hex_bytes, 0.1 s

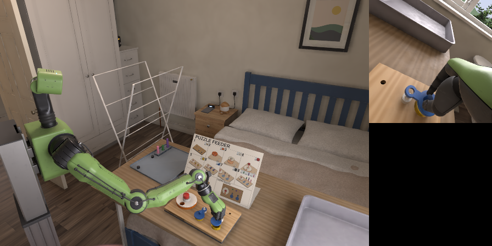R 137 916 878, 4 100 4, 72 0 -69, 4, tips 15 33 124, 16 59 126, 6 44 67, -10 42 60. Base. Camera 995, -1 44 90, 100 2 0

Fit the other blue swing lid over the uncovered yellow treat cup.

7F880880E7EB7D27AEFFF800800800800800800800800800800800800800800800
